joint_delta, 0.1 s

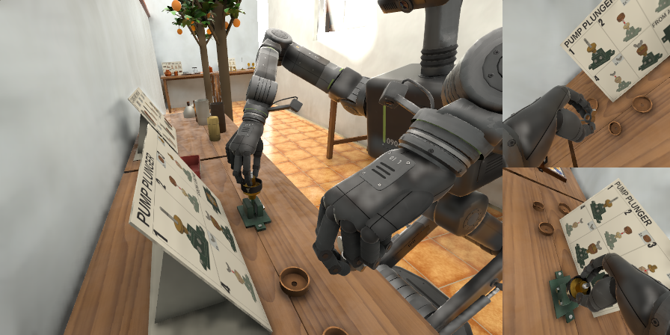R joints -37 137 49 119 91 -35 34, 491 -116 121, 0 0 -100, 76 65 0, 30, tips 15 24 125, 24 70 126, 6 69 125, -10 40 66, -21 39 60. L joints 108 66 -73 119 77 -81 44, 500 254 187, 0 -1 -100, -98 17 0, 15, tips 15 -30 124, 24 -60 125, 6 -59 125, -10 -43 56, -22 -42 51. Torso joints 156. Base. Camera 678 429 416, -30 -86 -42, -93 35 -5

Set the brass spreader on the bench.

R502497500501503499497499i500500500m501500501r500500501l501500500 L501497500499500499501486t501488496i499508497m500504498r500501500l500500500
